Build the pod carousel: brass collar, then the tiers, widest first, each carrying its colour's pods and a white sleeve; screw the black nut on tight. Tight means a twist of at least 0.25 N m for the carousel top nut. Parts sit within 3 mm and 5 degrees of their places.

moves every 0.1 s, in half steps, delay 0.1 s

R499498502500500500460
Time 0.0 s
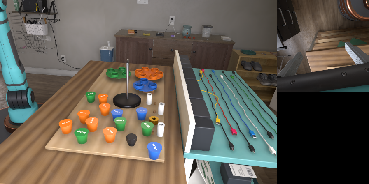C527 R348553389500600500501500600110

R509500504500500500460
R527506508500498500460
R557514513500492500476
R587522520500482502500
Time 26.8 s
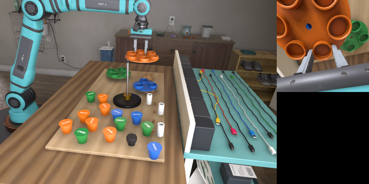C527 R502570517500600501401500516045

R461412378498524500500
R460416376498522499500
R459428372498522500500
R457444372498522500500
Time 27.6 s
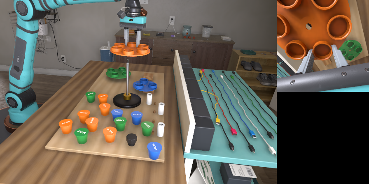C527 R492556480500600500407500536045

R488526476
hold
hold
hold
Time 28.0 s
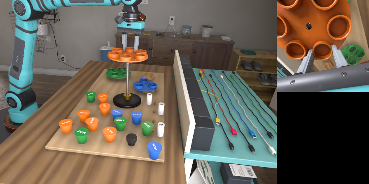C527 R491559477500600500407500536045

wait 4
R499496504
hold
hold
R497508505
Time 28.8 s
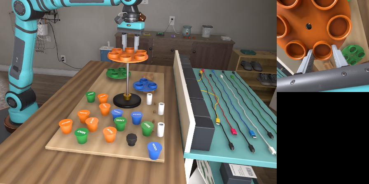C527 R491559477500600500407500536045

R497518505
R497524505
R499524504
R499524502
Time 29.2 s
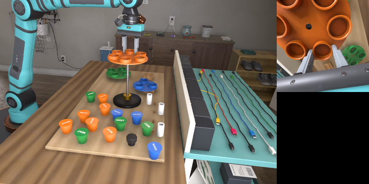C527 R491563478500600500407500536045

R499528502
R499540502
R499552502
R499572502
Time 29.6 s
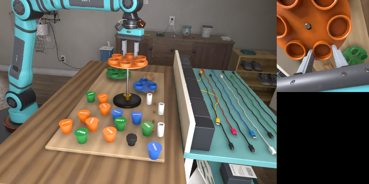C527 R491568477500600499407500536045

R497594505
R499616504
R499632504
R499638504
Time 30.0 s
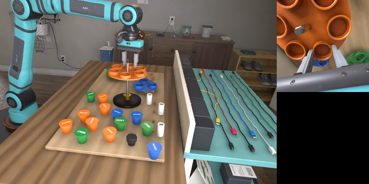C527 R491584477500600499407500536045

R497636505
R497612505
R497582505
R497550505
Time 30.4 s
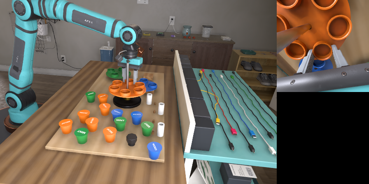C527 R491603477500600499407500536045

R497530505501500498510
R499514504502500500506
R499506502
hold
